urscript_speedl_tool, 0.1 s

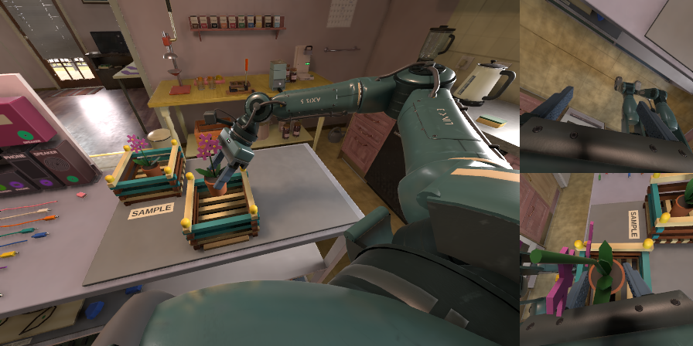R -119 322 331, -57 77 -29, -45 0 89, 57. L -445 323 -41, 0 100 -1, 86 0 52, 110. Base. Head -31 43. Camera 513, 0 68 73, 100 0 0

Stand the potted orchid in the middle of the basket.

speedl(in_tool([-0.030, 0.001, 0.039, 0.00, 0.00, 0.00]), a=5) # right
rq_move(131) # right
speedl(in_tool([0.000, 0.000, 0.000, 0.00, 0.00, 0.00]), a=5) # left
rq_move(0) # left
set_base([0.000, 0.000, 0.00])
set_head([0.00, 0.00])
